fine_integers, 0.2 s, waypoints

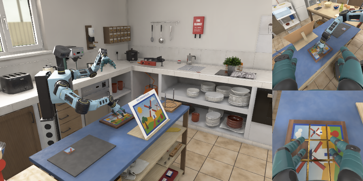R 539 -130 49, 47 35 -81, 67 -74 7, 64, tips 19 -41 131, 19 40 131, -19 41 131, -19 -41 131. L 464 85 436, 15 -80 -57, -99 -9 -13, 112, tips 19 66 131, 19 -66 131, -19 -66 131, -19 66 131. Base. Camera 390 -1820 848, 17 93 -32, 98 -18 -2
53893,-13013,4940,-26401,-10535,-8961,6429,1857,-4056,13068,1857,3993,13110,-1857,4114,13106,-1857,-4102,13097,46395,8470,43646,17153,-16767,10227,11170,1858,6612,13103,1857,-6616,13100,-1857,-6616,13100,-1857,6616,13100,0,0,0

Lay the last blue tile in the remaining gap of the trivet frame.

53833,-13391,6072,-26468,-10425,-8963,6630,1857,-4122,13062,1857,4112,13077,-1857,4156,13109,-1857,-4189,13101,46429,8483,43630,17145,-16773,10235,11170,1858,6612,13103,1857,-6616,13100,-1857,-6616,13100,-1857,6616,13100,9,-9,6
